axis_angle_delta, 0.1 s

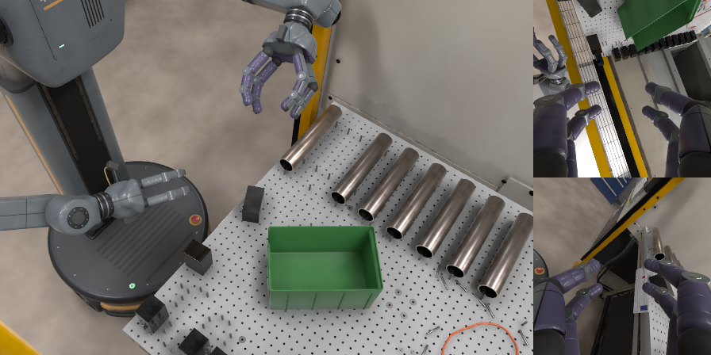R 345 -25 41, 23 88 -41, 67 17 73, 70, tips 22 -44 176, 22 45 176, -22 45 176, -22 -45 176. L 519 140 318, 30 -86 -41, 92 16 35, 72, tips 22 46 176, 22 -45 176, -22 -45 176, -22 45 176. Camera 924 -460 1129, -31 46 -83, 80 60 3

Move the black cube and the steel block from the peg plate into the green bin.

right position: 2.8 3.3 1.2; rotation: -0.25 -0.22 -0.94 9.0; gripper: 7.0; index: 0.0 0.0 0.0; middle: 0.0 0.0 0.0; ring: 0.0 0.0 0.0
left position: 3.5 -1.1 -0.8; rotation: -0.72 0.67 0.17 8.6; gripper: 7.2; thumb: 0.0 0.0 0.0; index: 0.0 0.0 0.0; middle: 0.0 0.0 0.0; ring: 0.0 0.0 0.0
